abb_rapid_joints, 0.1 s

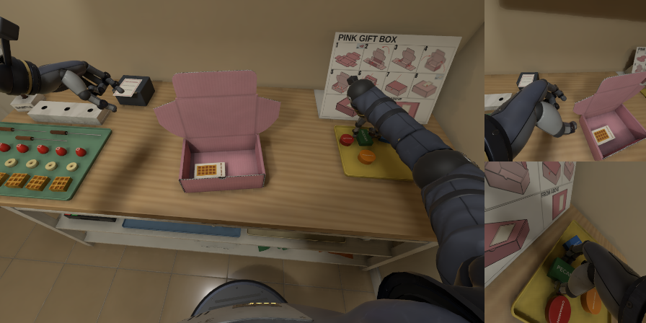R joints 53 40 -48 52 23 -93 101, 597 -531 22, 0 0 -100, -13 -99 0, 44, tips 15 17 125, 24 76 126, 6 76 125, -10 40 66, -22 39 60. L joints 42 41 -10 101 73 -82 37, 577 230 283, -4 -65 -76, -100 6 1, 33, tips 15 -14 125, 15 -79 125, 6 -44 75, -10 -40 66, -22 -39 59. Torso joints 719. Base. Head -8 54. Camera 123 -10 601, 58 -8 -81, -14 -99 0
T_ROB_R: MoveAbsJ [53.3,40.2,-48.4,52.4,23.0,-92.6,101.3], vmax, fine, tool0;
T_ROB_R: g_MoveTo 43.6;
T_ROB_R: Set_thumb [15.3,17.3,124.6];
T_ROB_R: Set_index [23.7,76.1,125.6];
T_ROB_R: Set_middle [6.2,75.6,125.1];
T_ROB_R: Set_ring [-9.6,40.2,66.2];
T_ROB_R: Set_little [-21.5,39.3,59.7];
T_ROB_L: MoveAbsJ [41.7,41.2,-10.1,100.9,72.8,-82.4,36.8], vmax, fine, tool0;
T_ROB_L: g_MoveTo 32.9;
T_ROB_L: Set_thumb [15.0,-13.8,124.6];
T_ROB_L: Set_index [15.0,-79.5,125.3];
T_ROB_L: Set_middle [6.1,-43.9,74.7];
T_ROB_L: Set_ring [-9.8,-40.4,66.1];
T_ROB_L: Set_little [-21.6,-38.8,59.3];
Set_torso [719.3];
Set_base [0.0,0.0,0.0];
Set_head [-8.0,54.1];

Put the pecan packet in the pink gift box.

T_ROB_R: g_MoveTo 27.3;
T_ROB_R: Set_thumb [15.3,18.4,124.7];
T_ROB_R: Set_index [23.6,74.5,125.6];
T_ROB_R: Set_middle [6.2,74.2,125.2];
T_ROB_R: Set_ring [-9.6,40.2,66.3];
T_ROB_R: Set_little [-21.2,39.6,59.4];
T_ROB_L: g_MoveTo 32.6;
T_ROB_L: Set_thumb [15.1,-13.5,124.4];
T_ROB_L: Set_index [15.0,-79.4,125.4];
T_ROB_L: Set_middle [6.0,-43.9,74.3];
T_ROB_L: Set_ring [-9.8,-40.4,65.7];
T_ROB_L: Set_little [-21.2,-39.3,59.0];
